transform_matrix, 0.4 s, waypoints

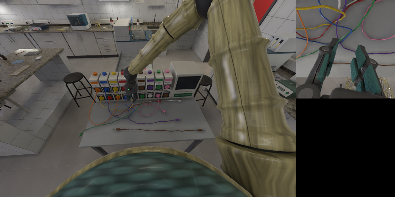R 664 88 198, -1 9 -100, -41 -91 -7, 36. Camera 129 -5 777, 67 -5 -74, -7 -100 0
matrix: 0.914 -0.405 -0.010 0.664 -0.403 -0.911 0.086 0.088 -0.044 -0.074 -0.996 0.198; gripper: 0.036

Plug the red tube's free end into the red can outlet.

matrix: 0.665 -0.745 0.055 0.703 -0.747 -0.660 0.085 0.005 -0.027 -0.097 -0.995 0.195
